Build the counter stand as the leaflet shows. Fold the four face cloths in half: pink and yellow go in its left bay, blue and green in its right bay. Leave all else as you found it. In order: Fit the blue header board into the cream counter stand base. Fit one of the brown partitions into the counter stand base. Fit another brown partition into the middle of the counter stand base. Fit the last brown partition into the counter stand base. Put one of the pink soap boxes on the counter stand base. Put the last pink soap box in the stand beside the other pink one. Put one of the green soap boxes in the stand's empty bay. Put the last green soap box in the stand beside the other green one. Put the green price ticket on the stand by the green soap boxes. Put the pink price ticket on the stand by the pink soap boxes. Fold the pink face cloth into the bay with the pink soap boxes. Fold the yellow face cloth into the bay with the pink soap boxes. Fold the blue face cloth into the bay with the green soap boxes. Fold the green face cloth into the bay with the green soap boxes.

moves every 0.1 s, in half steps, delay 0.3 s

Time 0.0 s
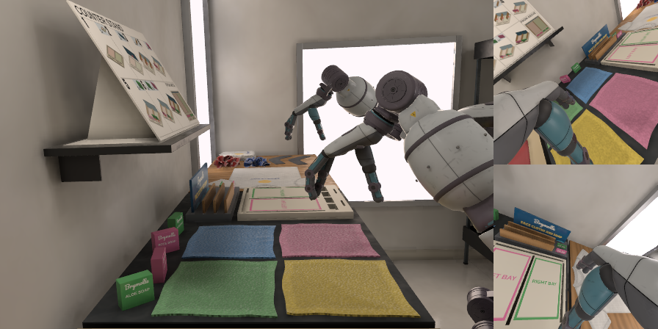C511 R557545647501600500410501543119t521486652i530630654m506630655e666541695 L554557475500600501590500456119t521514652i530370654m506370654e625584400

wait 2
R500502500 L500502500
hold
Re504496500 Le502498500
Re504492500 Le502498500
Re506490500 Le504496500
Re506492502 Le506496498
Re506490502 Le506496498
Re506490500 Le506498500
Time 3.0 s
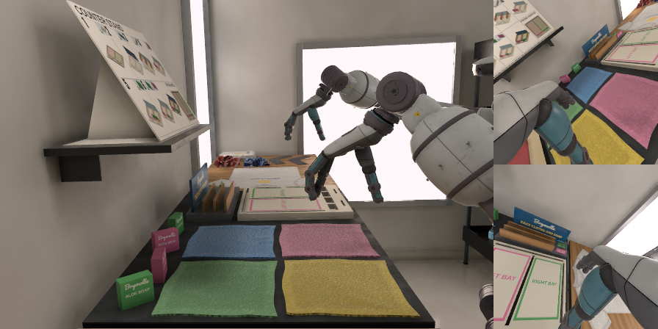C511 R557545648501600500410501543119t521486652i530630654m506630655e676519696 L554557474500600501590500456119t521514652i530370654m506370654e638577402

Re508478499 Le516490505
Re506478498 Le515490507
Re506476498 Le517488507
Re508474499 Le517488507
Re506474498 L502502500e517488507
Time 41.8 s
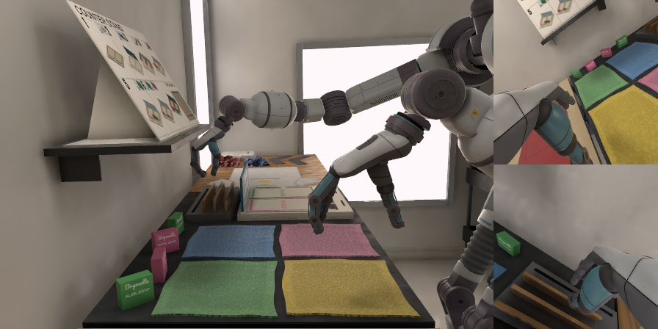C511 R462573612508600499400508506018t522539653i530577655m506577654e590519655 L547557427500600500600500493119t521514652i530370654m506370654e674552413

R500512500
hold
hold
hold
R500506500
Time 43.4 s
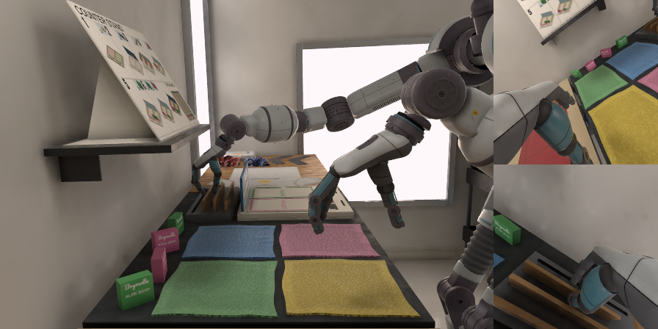C511 R461588612507600500400507506018t522539653i530577655m506577654e591524652 L547557427500600500600500493119t521514652i530370654m506370654e674552413

hold
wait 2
Rt500503500i500497500m500497500
Rt500504500i500495500m500496500
Rt500504500i500495500m500496500
Rt500504500i500495500m500496500
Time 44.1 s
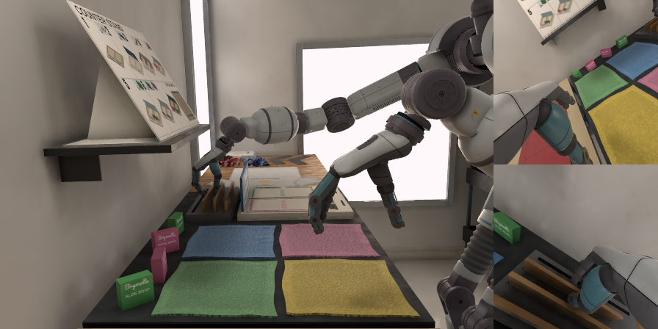C511 R461589612507600500400507506016t522540653i530577655m506576654e591524652 L547557427500600500600500493119t521514652i530370654m506370654e674552413

Rt500504500i500495500m500496500
Rt500499500i500494500m500496500
Rt500505498i499496498m500499499
Rt501517494i499491496m500497498
Rt503528489i499486493m500494496
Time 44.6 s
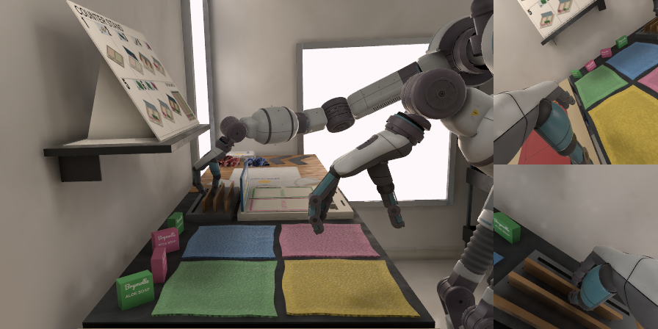C511 R461589612507600500400507506007t522543654i530570655m506570655e591524652 L547557427500600500600500493119t521514652i530370654m506370654e674552413

Rt503528489i499483493m501492497
Ri499482492m501492496
hold
hold
R500496500
R500490500500500502500
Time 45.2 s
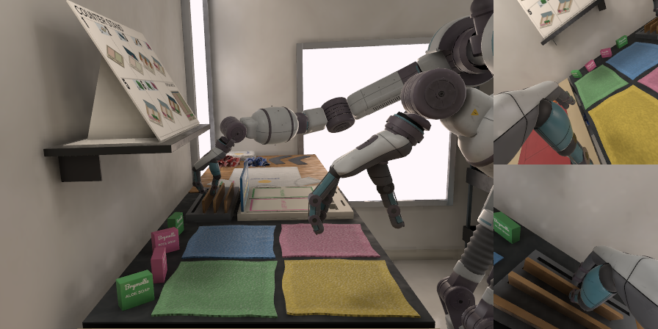C511 R461589612507600500400507506003t521546652i529569654m506570654e591524652 L547557427500600500600500493119t521514652i530370654m506370654e674552413

R502482500501500504500
R502478500501500506500
R502476500499500506500
R502470498499500506500
R502456500499500506500
R500440500e501478522
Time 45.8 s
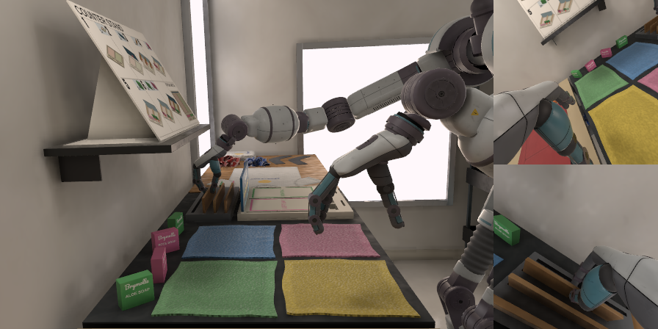C511 R461586612504600500400504506003t521546652i529569654m506570654e592524655 L547557427500600500600500493119t521514652i530370654m506370654e674552413

R500426502501500504500e497470523
R502418500e494468520
R502414500500500502500e495470515
R502416500e493468514
R505416497500498500500e495468515
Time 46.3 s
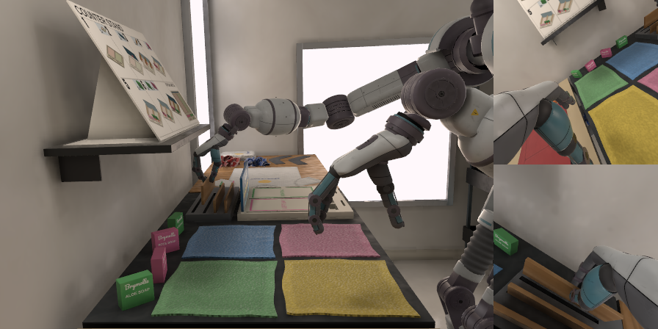C511 R461572612499600500400499506003t521546652i529569654m506570654e593519660 L547557427500600500600500493119t521514652i530370654m506370654e674552413

R517422492500494500500e500472520
R541436481500486500500
R564454472500478500500
R580480465500470500500
R580490465500466500500
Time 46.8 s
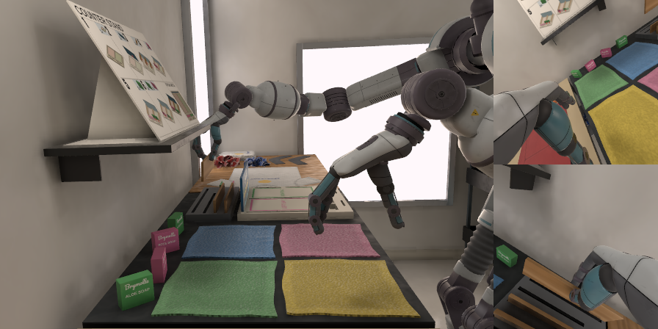C511 R465550611497600500400497502003t521546652i529569654m506570654e593512665 L547557427500600500600500493119t521514652i530370654m506370654e674552413

R573496466500464498500
R563502468497462496500e527502533
R557504470497462496500e523500530
R553504472500464498500
R553508472500464498500
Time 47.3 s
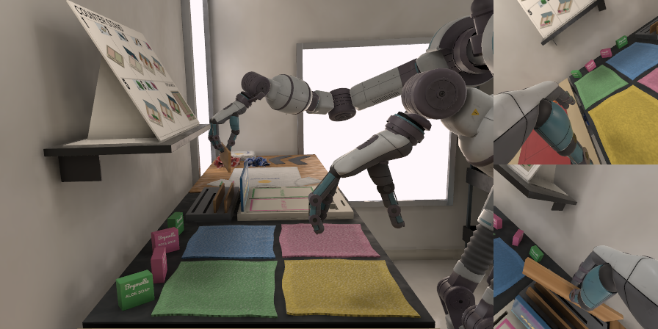C511 R482547603497600500403497477003t521546652i529569654m506570654e601515676 L547557427500600500600500493119t521514652i530370654m506370654e674552413

R551504473498462498500
R551504473498462498500
R553504470500462498500
R553506472500464498500
R553506470500464498500
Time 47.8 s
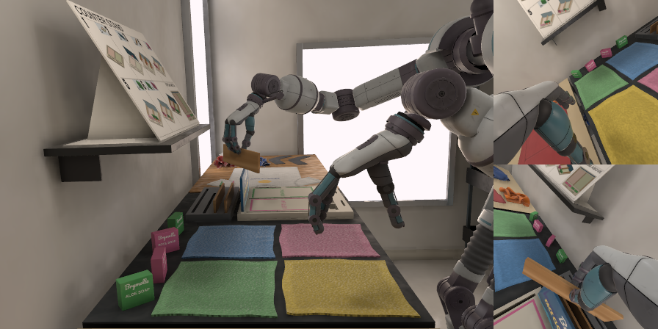C511 R496548596497600499415497447003t521546652i529569654m506570654e606516681 L547557427500600500600500493119t521514652i530370654m506370654e674552412

R551506473500464498500
R551504471500462498500
R551506473500462498500e505498505
R553506470499462496500
R551504473500464498500
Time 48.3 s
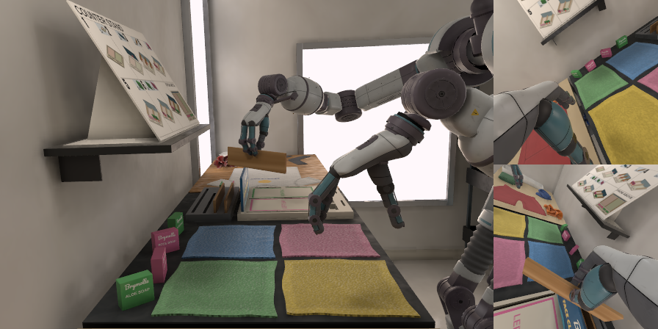C511 R510548588497600499438497421003t521546652i529569654m506570654e609517684 L547557427500600500600500493119t521514652i530370654m506370654e674552412

R551504471500464498500
R551506473500464498500
R551506471500462498500
R550516473500462498500
R546528474500464498500
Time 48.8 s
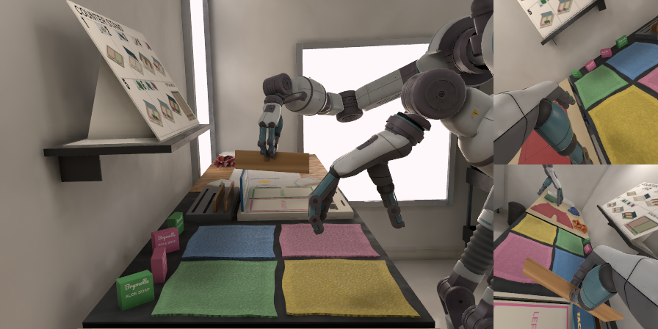C511 R522549582498600498463498407003t521546652i529569654m506570654e610518684 L547557427500600500600500493119t521514652i530370654m506370654e674552413

R531550481500474498500
R514564489500484498500
R504568497500492498500
R498566500500496498500e507520492
R494558501
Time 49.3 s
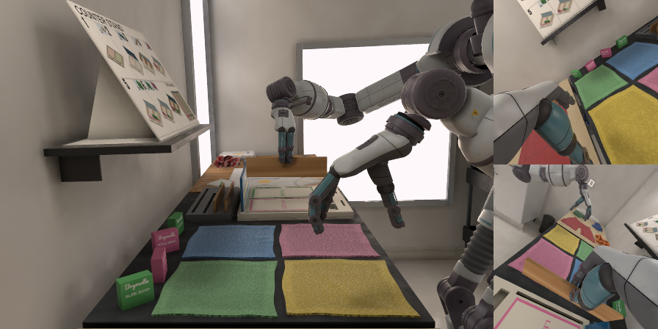C511 R533556576499600498490498401003t521546652i529569654m506570654e610523681 L547557427500600500600500493119t521514652i530370654m506370654e674552413

R494554499500498500500
R494550499
R494546499
R494538501
R496528501
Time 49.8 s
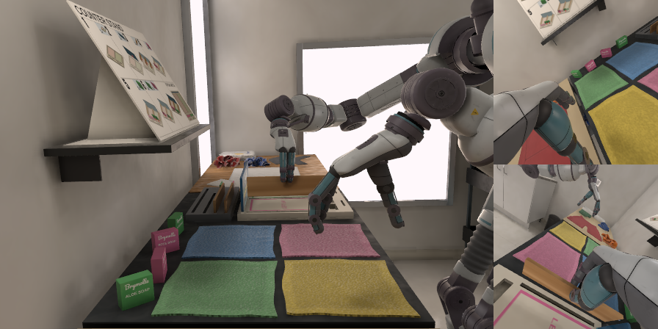C511 R532572576500600497494497400003t521546652i529569654m506570654e612528679 L547557427500600500600500493119t521514652i530370654m506370654e674552413

hold
R500504500
hold
hold
R498506502502500502500
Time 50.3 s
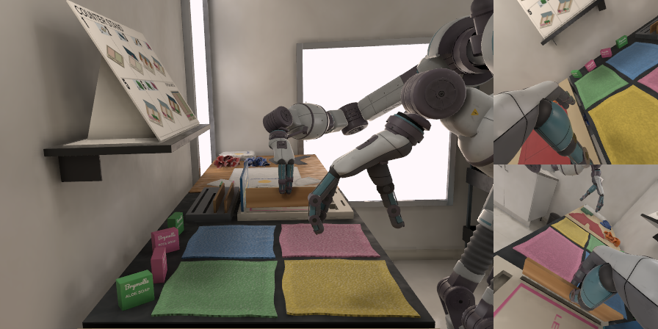C511 R531579576500600497494497400003t521546652i529569654m506570654e612530677 L547557427500600500600500493119t521514652i530370654m506370654e674552413

R498512502505500503500
R498518502505500503500
R498516500505502503500
R498510500
R500504500502500502500
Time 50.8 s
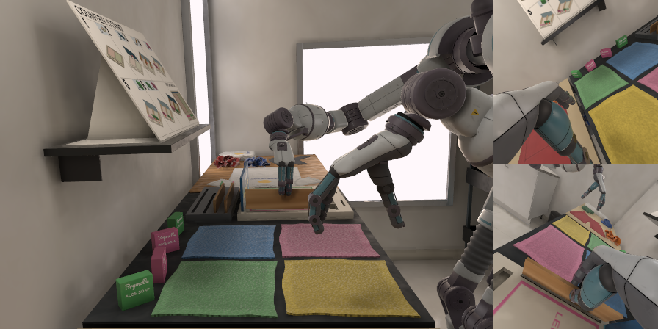C511 R531582576499600500494500400003t521546652i529569654m506570654e612531677 L547557427500600500600500493119t521514652i530370654m506370654e674552413

hold
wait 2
R502498500
R504500499
R504502499
R504504499
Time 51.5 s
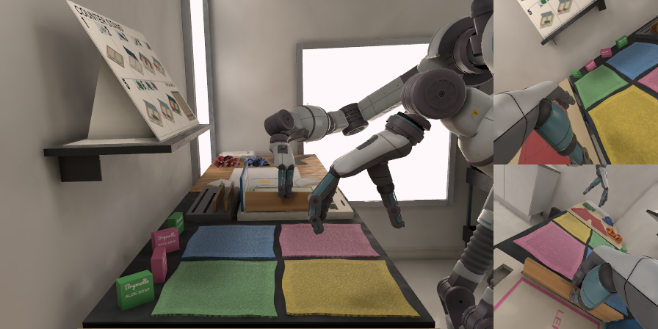C511 R530583577497600502493501400003t521546652i529569654m506570654e612531677 L547557427500600500600500493119t521514652i530370654m506370654e674552413

R502504500
R500506500
R500506500
R502504500
R504502499
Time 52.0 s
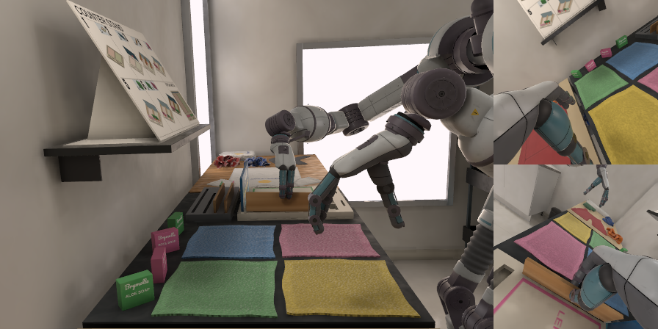C511 R531584576497600502493501400003t521546652i529569654m506570654e613531677 L547557427500600500600500493119t521514652i530370654m506370654e674552413

hold
hold
R502502500
hold
R502504500
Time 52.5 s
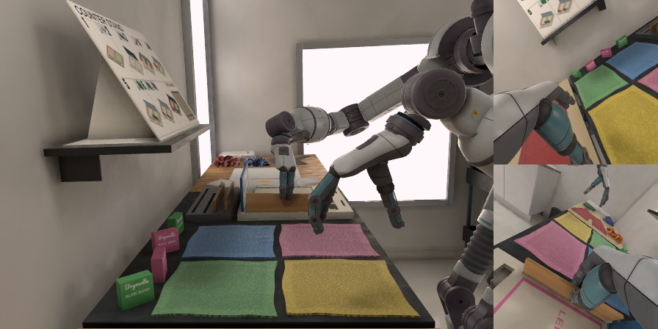C511 R531585576497600502493501400003t521546652i528569654m506570654e613532677 L547557427500600500600500493119t521514652i530370654m506370654e674552413

R502504500
R500506500500500498500t505525490
R500506500
R500506500500500498500
R500506500
R500508500500500498500
R500510500
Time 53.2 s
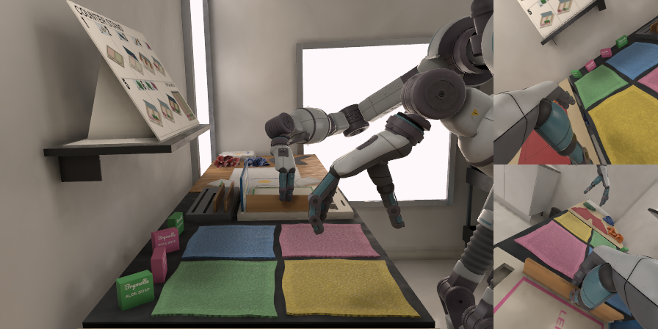C511 R531586576498600501493501400003t521546652i528569654m506570654e613532677 L547557427500600500600500493119t521514652i530370654m506370654e674552413

R502510498
R502510498
R502510500
R502510500
R502512500
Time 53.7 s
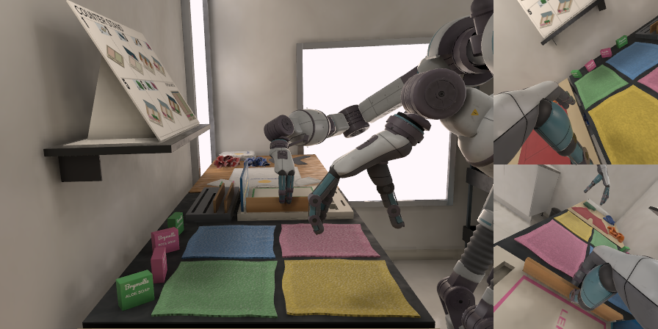C511 R531588576499600501493501400003t521546652i528569654m506570654e613533676 L547557427500600500600500493119t521514652i530370654m506370654e674552413

R502514500
hold
hold
Rt502513496i501491497m500496499
R502510500t500501500i500500501m500500501
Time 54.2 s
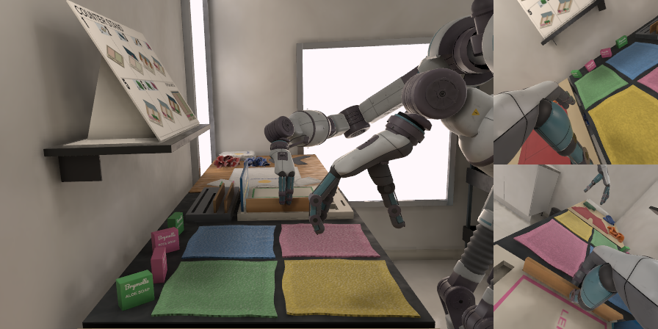C511 R531589576499600501493501400003t521546652i528569654m506570653e613534676 L547557427500600500600500493119t521514652i530370654m506370654e674552413

R502508502t500499500i500501500m500501500
R500502500
Rt500500499i500501499m500501499
R500494500m500501500
R500494500t500497500i499504500m500504500e495490503
R500494500i499504500
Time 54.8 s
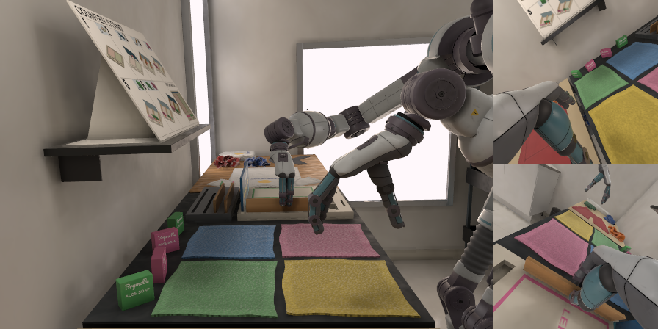C511 R531590576499600501493501400008t521543653i529571654m506571653e613534676 L547557427500600500600500493119t521514652i530370654m506370654e674552413

Ri500503500m500502500
Ri501502500m500501500
Rm500501501
Rt501499501m500502501
Ri501501501
R500496500
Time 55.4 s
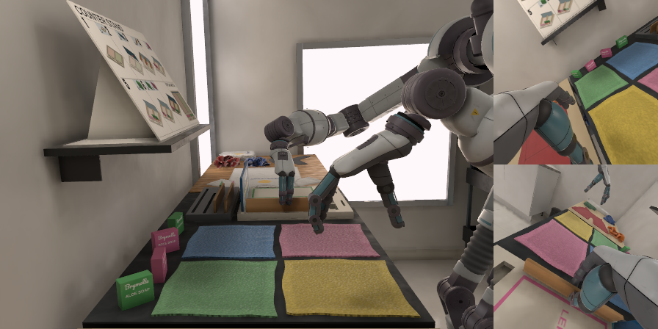C511 R531589576499600501493501400016t521540653i529576654m506576654e613533676 L547557427500600500600500493119t521514652i530370654m506370654e674552413

R500486500
R500474500
R500462500
R498452502500502500500
R495442505500508500500
R490442512500518498500
R485446517500528498500
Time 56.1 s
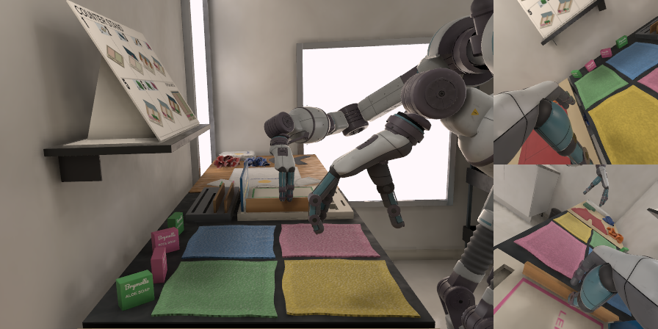C511 R531583576499600501493501400017t521540654i530577655m506577654e612530677 L547557427500600500600500493119t521514652i530370654m506370654e674552413

R484452520498534500500
R482454520498536500500
R480456523498536500500
R480456521500536500500
R478460521500536500500e504478520
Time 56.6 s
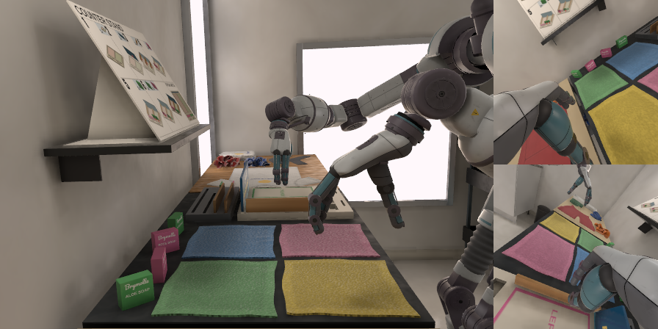C511 R528569580500600501473501404017t521540654i530577655m506577654e613525683 L547557427500600500600500493119t521514652i530370654m506370654e674552413

R474464524500536500500
R468470525500536500500
R463474526500536500500
R455480528500536500500
R447488530500536500500
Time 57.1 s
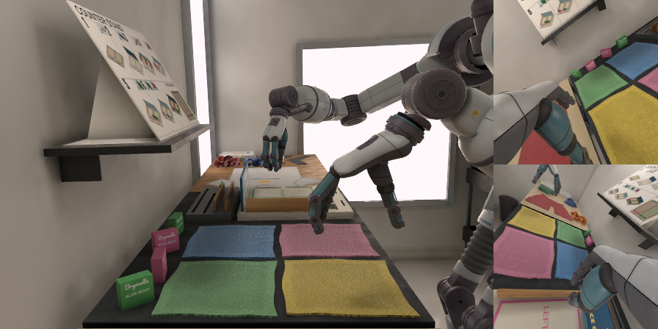C511 R521558586501600500441501419017t521540654i530577655m506577654e614521686 L547557427500600500600500493119t521514652i530370654m506370654e674552412

R441494529502536500500
R437498530502536498500
R433498531502536498500
R431500533502536500500
R431500533502534500500
